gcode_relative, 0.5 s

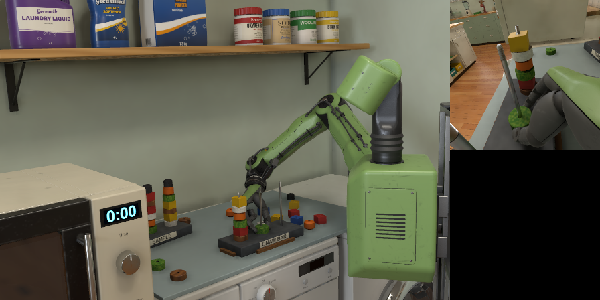R 381 -247 54, -50 45 -74, 67 74 0, 18, tips 15 23 124, 15 67 125, 7 45 63, -10 43 56. Base. Camera 82 1069 508, 28 -94 -17, -96 -28 -5

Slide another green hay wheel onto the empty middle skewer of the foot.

G91 G1 X-0.6 Y0.6 Z4.7 A0.0 B0.0 C0.3 S22.9
M100 (thumb) -0.8 -22.3 4.1
M100 (index) -2.5 21.2 5.1
